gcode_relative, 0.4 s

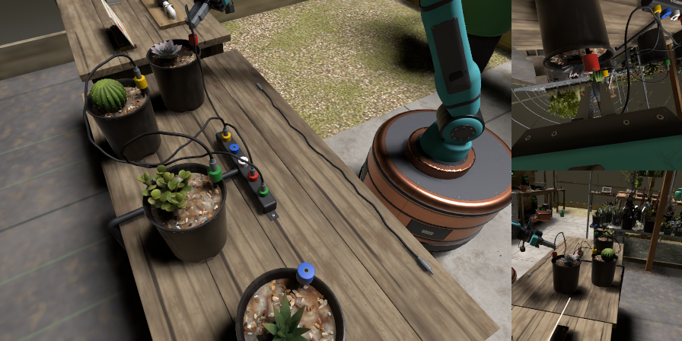R 904 -440 254, 79 45 -42, -50 87 0, 12. Camera 1134 459 685, -27 -57 -78, -90 44 -1

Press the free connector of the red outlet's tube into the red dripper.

G91 G1 X0.6 Y0.3 Z-6.8 A0.0 B0.0 C0.0 S0.0
